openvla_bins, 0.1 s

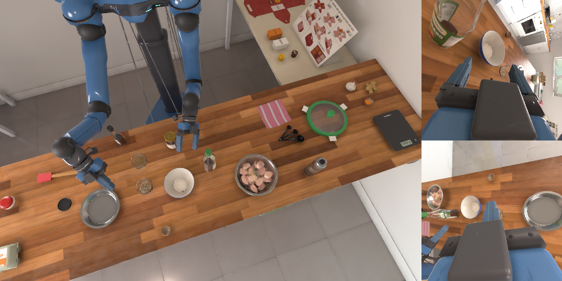R -393 181 926, 50 70 51, -84 54 8, 0. L -112 35 1122, -10 97 20, -70 8 -71, 86. Base. Camera 1214, -2 -38 -92

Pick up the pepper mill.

128 128 128 128 128 128 1 128 128 128 128 128 128 234 126 147 131
